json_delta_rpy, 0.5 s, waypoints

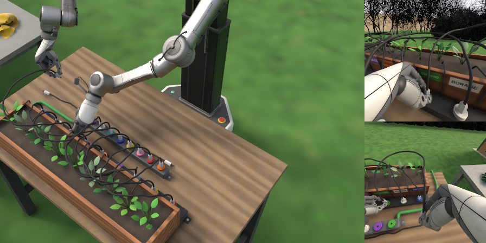R 688 -201 201, -9 47 -88, 82 -47 -33, 2, tips 16 38 134, 17 63 135, 7 49 67, -11 47 60. L 792 -25 67, 39 -40 -83, -76 -64 -5, 3, tips 17 -39 134, 17 -67 135, 7 -48 67, -11 -47 60. Base. Camera 1334 932 1340, -52 -38 -77, -61 79 2

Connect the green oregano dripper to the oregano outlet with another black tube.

{"right": {"position": {"x": 0.4, "y": -0.3, "z": -0.5}, "rotation": {"roll": -0.4, "pitch": -0.2, "yaw": -0.2}, "grip": 0.00, "thumb": {"thumb_x": 1.2, "thumb_y": 18.1, "thumb_z": -6.3}, "index": {"index_x": 3.7, "index_y": -19.0, "index_z": -6.9}, "middle": {"middle_x": 0.0, "middle_y": 0.0, "middle_z": 0.1}, "ring": {"ring_x": 0.5, "ring_y": -0.6, "ring_z": -0.8}}, "left": {"position": {"x": 0.4, "y": 0.3, "z": 0.7}, "grip": 0.12, "thumb": {"thumb_x": -1.1, "thumb_y": 7.7, "thumb_z": 0.1}, "index": {"index_x": -0.5, "index_y": -4.1, "index_z": -0.2}, "middle": {"middle_x": -0.5, "middle_y": 0.8, "middle_z": 8.4}, "ring": {"ring_x": 0.1, "ring_y": 3.4, "ring_z": 8.9}}, "base": {"forward": 0.0, "left": 0.2, "turn_left": 0.0}}
